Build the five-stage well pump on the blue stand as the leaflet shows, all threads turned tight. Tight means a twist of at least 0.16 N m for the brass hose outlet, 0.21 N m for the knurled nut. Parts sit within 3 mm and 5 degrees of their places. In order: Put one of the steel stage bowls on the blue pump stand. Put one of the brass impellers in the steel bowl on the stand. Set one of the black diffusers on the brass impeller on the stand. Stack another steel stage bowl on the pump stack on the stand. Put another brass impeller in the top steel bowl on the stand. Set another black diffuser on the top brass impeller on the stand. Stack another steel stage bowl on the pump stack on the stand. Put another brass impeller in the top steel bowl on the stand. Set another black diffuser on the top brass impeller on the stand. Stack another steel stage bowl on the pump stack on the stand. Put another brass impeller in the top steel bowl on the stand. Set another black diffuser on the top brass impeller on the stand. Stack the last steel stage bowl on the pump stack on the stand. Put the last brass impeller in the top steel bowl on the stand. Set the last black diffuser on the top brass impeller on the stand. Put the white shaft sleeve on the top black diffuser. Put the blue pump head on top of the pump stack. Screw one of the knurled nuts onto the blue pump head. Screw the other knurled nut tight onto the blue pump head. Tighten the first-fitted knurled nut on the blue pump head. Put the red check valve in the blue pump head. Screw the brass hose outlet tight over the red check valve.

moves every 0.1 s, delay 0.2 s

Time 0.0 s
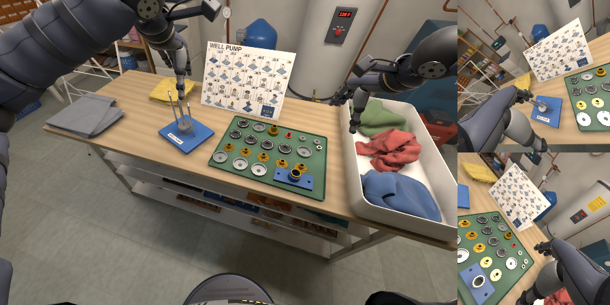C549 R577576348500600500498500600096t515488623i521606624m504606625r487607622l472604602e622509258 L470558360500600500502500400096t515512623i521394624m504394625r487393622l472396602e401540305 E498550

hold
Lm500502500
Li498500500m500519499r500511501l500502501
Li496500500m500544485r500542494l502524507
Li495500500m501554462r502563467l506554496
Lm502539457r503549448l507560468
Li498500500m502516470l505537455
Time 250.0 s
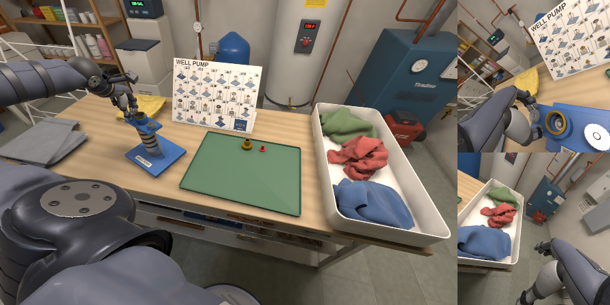C547 R632577275500600500559500580096t515488623i521606624m504606625r487607622l472604602e613510176 L410595389500600500517500401034t514478624i524429625m507429625r490460566l479461559e380531293 E536547

hold
hold
Lt501499501
Lt501497500i500503500m499504500
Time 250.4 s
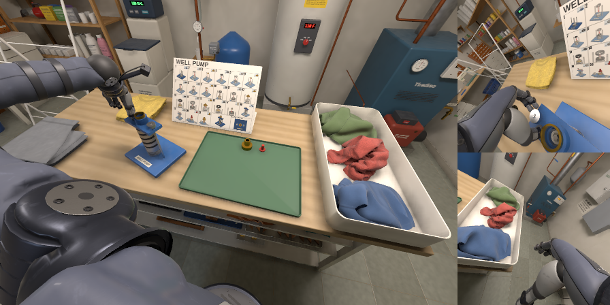C547 R632577275500600500559500580096t515488623i521606624m504606625r487607622l472604602e613510176 L410595389500600500550500414034t514478624i524429625m507429625r490460566l479461559e381533298 E536547

Lt501496500m499505500
L501500501500501500500t501496500i500503500m500505500
L501500501500503500500t500497500i500503500m500505500
L500500500500505500500t500497500i500503500m500499500
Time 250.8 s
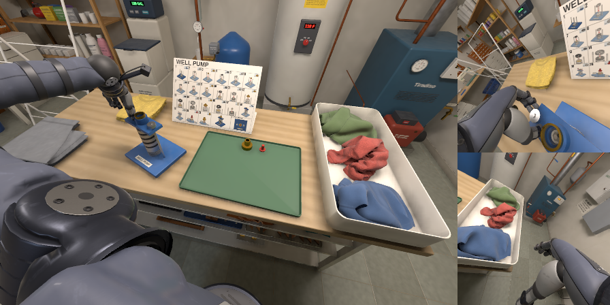C547 R632576275500600500559500580096t515488623i521606624m504606625r487607622l472604602e613510176 L410595389500600500550500413029t515475624i524432625m506432625r490460566l479461559e381533299 E536547

L500500499500507500500t500497501i500504501m500499500
L501500499500510500500t500501500
L500500500500517500500t500496499i499501499m500504499
L500500500500524500500t501486496i499507497m500510497r500500498l500500498
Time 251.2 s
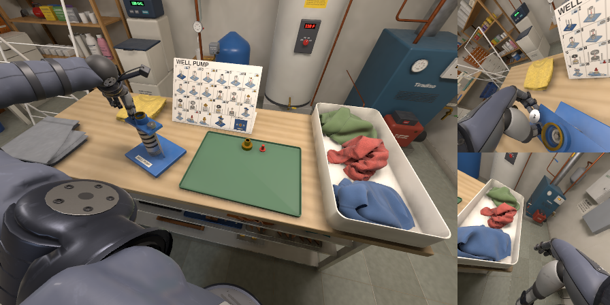C547 R632576275500600500559500580096t515488623i521606624m504606625r487607622l472604602e613510176 L410595389500600500544500410024t515472624i524434625m506432625r490460566l479461559e381533298 E536547

L500500499500530500500t502475492i498511496m500513495r500500497
L500499499500534499500t501480494i499509498m500509497r500500497l501500497
L500499499500535499500i499509497m500510496r500500497
L500499500501535500500t500483494i499508497m500509496r500500497l501500498
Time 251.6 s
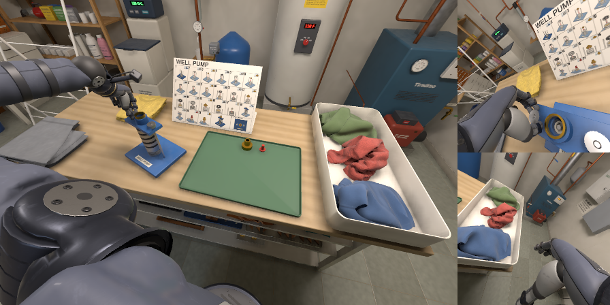C547 R632576275500600500559500580096t515488623i521606624m504606625r487607622l472604602e613510176 L410596389499600500512500401021t516470624i524435625m506434625r490460564l479460558e380530293 E536547

L500499500501536500500t499483494r500500497l500500498e495524502
L501499500500537500500t499482494i498507498r500500497l500500498
L501499500500541500500t499479492i498509497m500511496r500500497l500500498
L501499500500544500500t499476491i498510497m500512495l500499498
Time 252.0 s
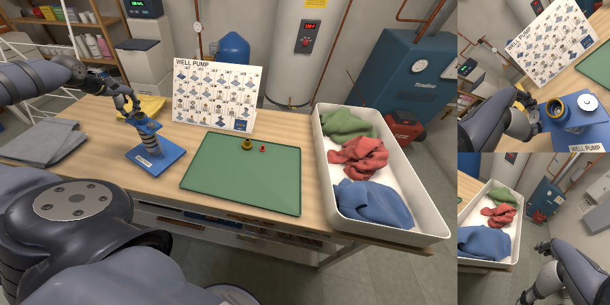C547 R632576275500600500559500580096t515488623i521606624m504606625r487607622l472604602e613510176 L410596389500600500468500405020t517471624i524436625m506434625r490460561l479460556e378536292 E536547

L501499500500544500500t499475490i498511497m500513495r500499498l500499498
L502499500500541500500
L502499500500527500500l500499499
L502499499500511500500m500512495r499499499l500499499
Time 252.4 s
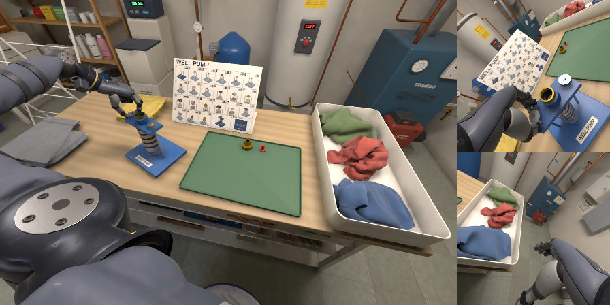C547 R632577275500600500559500580096t515488623i521606624m504606625r487607622l472604602e613510176 L410596389500600500416500446020t517470624i524436625m506435625r490460558l479460552e381545301 E536547

hold
L502499499
Lt498479493i499508498m500509497r500499499
L502499500499498501500t499492498i500503499m500504499r500499500
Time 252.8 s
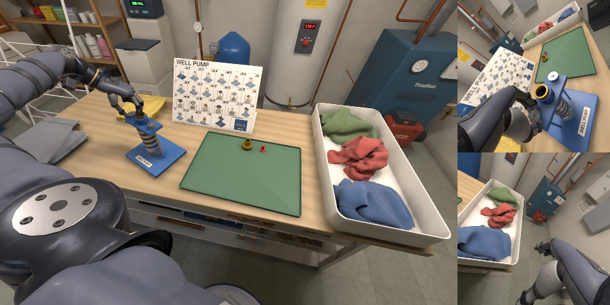C547 R632577275500600500559500580096t515488623i521606624m504606625r487607622l472604602e613510176 L410596389501600501405501468020t517471624i524436625m506435625r490459557l478458551e383547306 E536547

L502499500499494501500t500501500i500499500m500499500r500501500
L502499500500482501500t500502500i500498500m500498500r500501500
L501500500500469501500t500502500i499496500m500496500
L500500499500461500500t500502499i500495500m500495500
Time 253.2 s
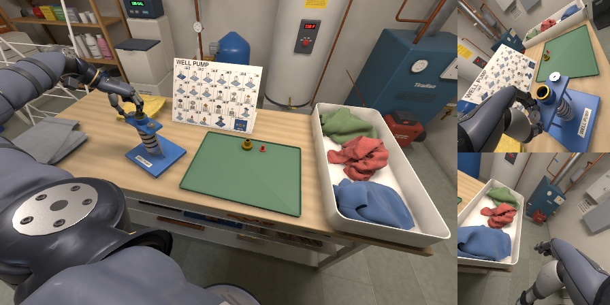C547 R632577275500600500559500580096t515488623i521606624m504606625r487607622l472604602e613510176 L410596389500600500408501461024t518474624i524435625m506435625r490459556l478458551e383547306 E536547

L500500499500457500500i500497500m500497500
L500499499500458500500t499502500i500498500r500500502l500501501
L501499500501462500500r500501503l500501504e499479486
L500500500501464500500t498501500i500499500m500499500r500501507l500501503
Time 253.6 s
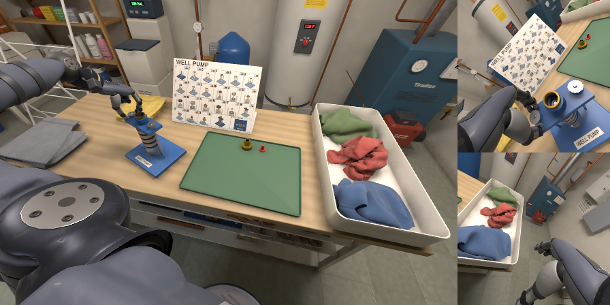C547 R632577275500600500559500580096t515488623i521606624m504606625r487607622l472604602e613510176 L410596389500600500445500417031t517476624i524431625m506430625r490459556l478458551e379541295 E536547

L500500500500465500500t498500500l501501505
L500500500500465499500i500499500l500500503e504490504
L500500500500463500500r500500502l500500503
L500500500500461500500r500500502
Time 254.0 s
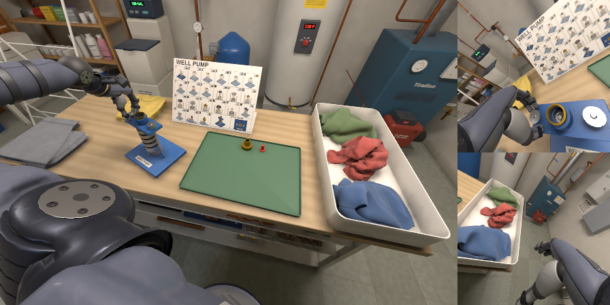C547 R632577275500600500559500580096t515488623i521606624m504606625r487607622l472604602e613510176 L410596389499600500494500400033t515477624i524430625m506429625r490460563l478460556e379532292 E536547

L500500501500463500500
L500500501500477500500l501500501
hold
Ll500501501
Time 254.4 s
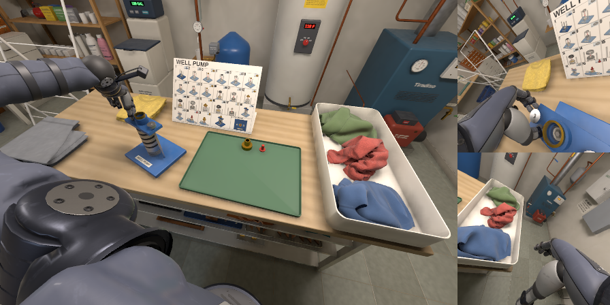C547 R632577275500600500559500580096t515488623i521606624m504606625r487607622l472604602e613510176 L410595389500600500545500411033t515477624i524429625m506429625r490460565l478460558e381532297 E536547

L500500499500500500500l500501501
hold
Lr500499501
Lt500496500i500504500m500504500
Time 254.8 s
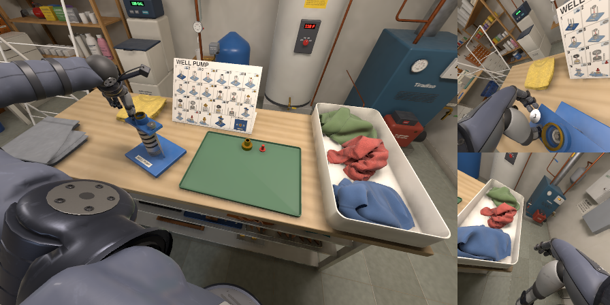C547 R632576275500600500559500580096t515488623i521606624m504606625r487607622l472604602e613510176 L410595389500600500547500412033t515477624i524429625m506429625r490460565l478461559e382532298 E536547

L500500500500501500500
L501500500500502500500i500504500m500505500
L501500500500503500500t500497500i500504500m500505500
L500500500500505500500t500497500i500504500m501500500
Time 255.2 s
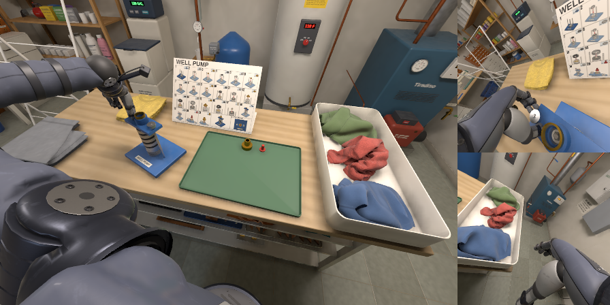C547 R632577275500600500559500580096t515488623i521606624m504606625r487607622l472604602e613510176 L410595389500600500546500411026t515474624i524433625m506432625r490460566l479461560e381532298 E536547

L500500500500507500500t500497500i500499500m500499500
L501499499500510500500t500495499i499502499m500504499r500500499e497502494
L501499499500518500500t501486496i499507498m500510497r500500497l500500498
L500500500500526500500t502479493i498513497m500514495l501500497
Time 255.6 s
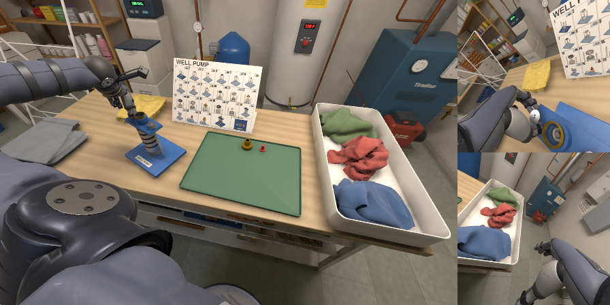C547 R632577275500600500559500580096t515488623i521606624m504606625r487607622l472604602e613510176 L410596389499600500539500408024t515472624i524433625m506433626r490459566l479461560e381532297 E536547

L500500499500531500500t502477491i498513496m500515494r500500497e498492488
L501500499500534499500t499481493i499509497m500512495r500500497l501499497
L501499499500532499500t497483494m500511495r500500497
L501499500501524500500t497482494m499512495r500500497l500500498
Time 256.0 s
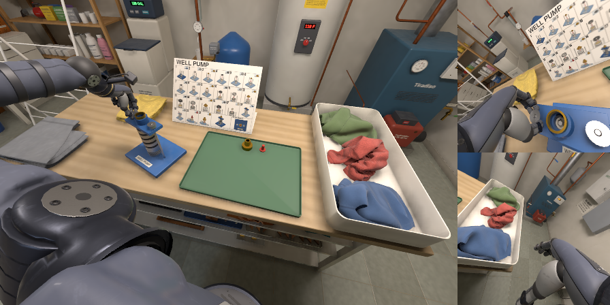C547 R632577275500600500559500580096t515488623i521606624m504606625r487607622l472604602e613510176 L410596389499600500501500400019t519469623i523436625m506435625r490460563l479461557e380531293 E536547

L501499500501516500500t496485495i499507498m499510496r500500497l500500498
L501499499500513500500t496484495l500500498e497514500
L501499500500512500500t496481494i499508498m501511496r500499497l500499498
L501499500500512500500t496478492i499509497m501512495l500499498
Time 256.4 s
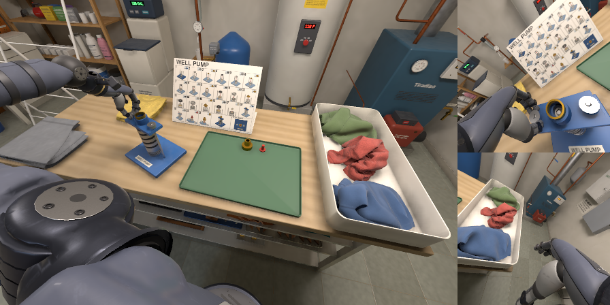C547 R632577275500600500559500580096t515488623i521606624m504606625r487607622l472604602e613510176 L410596389500600501471501404018t518470623i524437624m505435625r490460560l479460554e379533291 E536547

L500499500500512500500t497476491i499509497m500513495
L500499500500512500500r499499499l500499499
L500499500500512500500t497476491
L500500500500520500500t496476491m500513494r500499499
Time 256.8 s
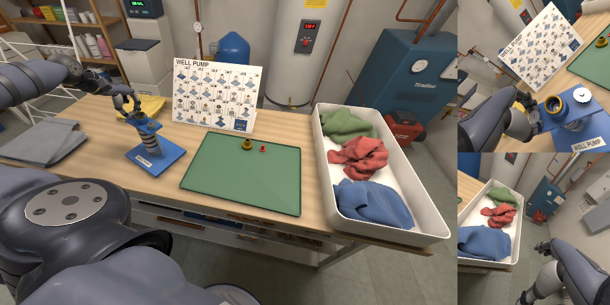C547 R632576275500600500559500580096t515488623i521606624m504606625r487607622l472604602e613510176 L410595389500600501452501412018t518470624i524438624m506436625r490459557l478459551e378538292 E536547

L500500500499533501500
L500500500499542501500
L500500500500544500500
L500499500500537499500
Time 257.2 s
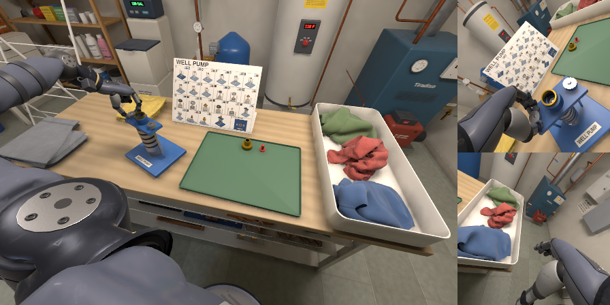C547 R632576275500600500559500580096t515488623i521606624m504606625r487607622l472604602e613510176 L410596389500600500429500429018t518470624i524438624m505436625r490458556l478458551e379543297 E536547

L501499500500520500500
Lt495476491i499508498r499499500
L501499500500501500500
hold
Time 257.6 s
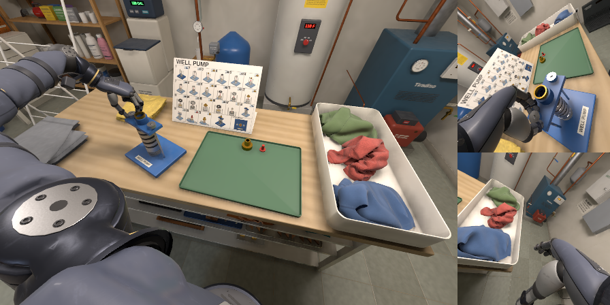C547 R632576275500600500559500580096t515488623i521606624m504606625r487607622l472604602e613510176 L410596389500600501404500472018t518470624i524438624m505436625r490458556l478458551e384547307 E536547

hold
L501499501500497501500t496485495i499505498m500508497
L501499501500492501500t499497500i500501500m500501500
L501500501500481500500t500501500i500499500m500499500
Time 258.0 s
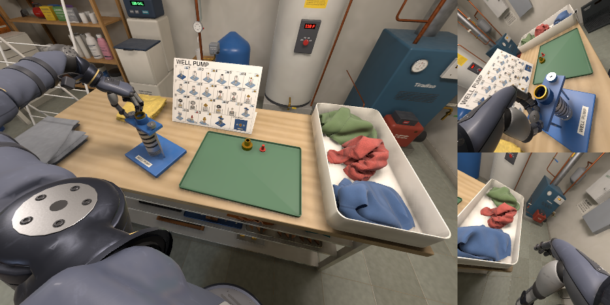C547 R632576275500600500559500580096t515488623i521606624m504606625r487607622l472604602e613510176 L410596389501600500404501472018t518470624i524438625m505436625r490457556l478458551e384548307 E536547

L500500501500468500500t500502500i500497500m500497500
L499500500500459500500t500502499i500496500m500496499e488488471
L500500500500456500500t500503499i500494500m500495499r500501501l500501501
L500500499500457500500t499503500i499493500m500497500r500500503l500500503
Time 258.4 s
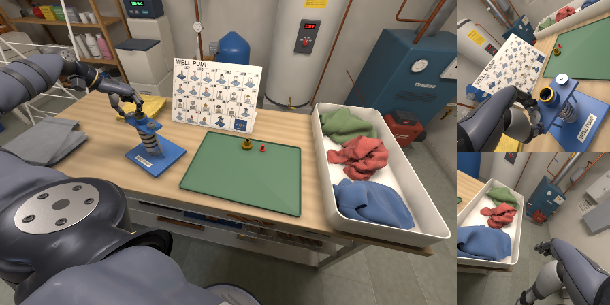C547 R632577275500600500559500580096t515488623i521606624m504606625r487607622l472604602e613510176 L410595389500600500420500440024t517474624i524436625m505434625r490457556l478458551e381545301 E536547

L501499499501461500500i499495501m501498501r500501504l500501503
L501499500501463500500t498501501l501502506e501479492
L501500500500463500500r501503504
L500500501500463499500t499500500r500502504l500500503e503493504
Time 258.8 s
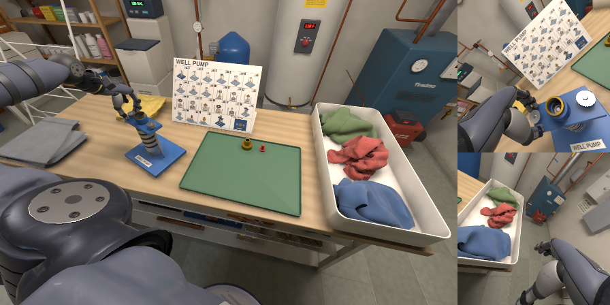C547 R632576275500600500559500580096t515488623i521606624m504606625r487607622l472604602e613510176 L410595389499600500468500405033t516477624i524429625m506429625r490458560l478459554e378536292 E536547

L500501500500462500500l500500502
L500500501500460500500r500500502
L500499501501464500500r500500502
L500500500501479500500
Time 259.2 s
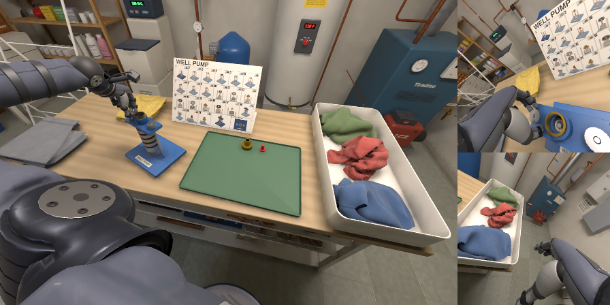C547 R632577275500600500559500580096t515488623i521606624m504606625r487607622l472604602e613510176 L410595389500600500515500401033t515477624i523429626m506429625r490460564l478461558e380532293 E536547

L499500500r500499501
L499500500499499500500
hold
hold
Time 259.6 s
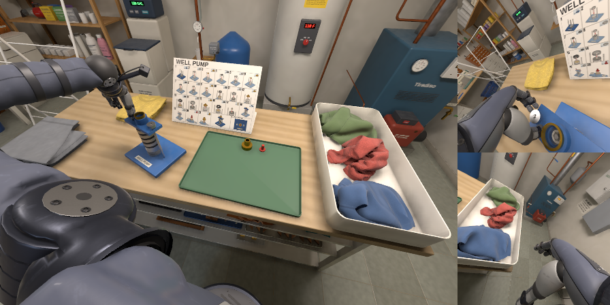C547 R632576275500600500559500580096t515488623i521606624m504606625r487607622l472604602e613510176 L410595389500600501547501412033t515477624i523429626m506429625r490460566l478461559e381534297 E536547

L501500500500501500500t500495500i500506500m500505500
L501500500500502500500
L500500500500503500500i500506500m500505500
L500500499500505500500t500496500i500506500m500501500
